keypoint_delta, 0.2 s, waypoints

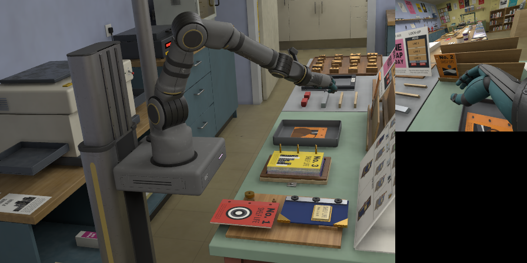R 373 441 1525, 30 60 74, 89 9 -44, 21, tips 13 22 104, 18 55 105, 3 56 105. Base. Camera 588, -3 34 94, 99 10 0

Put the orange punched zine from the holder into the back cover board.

R541520476527437525515438531t501506499i500496499m500498499 B500500500
